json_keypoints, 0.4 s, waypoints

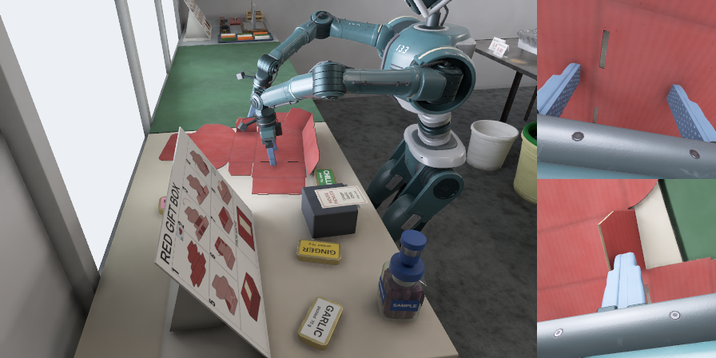R 609 -97 80, 34 3 -94, 3 -100 -1, 0. L 510 91 17, -16 0 -99, 3 -100 0, 95. Base. Camera 438 1251 678, 7 -83 -55, -100 -7 -2
{"right": {"points": [567.5, -100.4, 192.3, 608.2, -87.4, 79.7, 608.9, -107.4, 79.4]}, "left": {"points": [529.7, 92.1, 135.0, 511.7, 34.2, 16.6, 508.7, 148.8, 16.6]}, "base": [0.0, 0.0, 0.000]}

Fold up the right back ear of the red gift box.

{"right": {"points": [568.5, -71.5, 157.7, 608.4, -47.4, 46.6, 609.5, -67.3, 44.5]}, "left": {"points": [529.2, 92.4, 119.0, 509.1, 34.6, 0.8, 507.3, 149.6, 0.8]}, "base": [-0.1, 0.0, 0.000]}
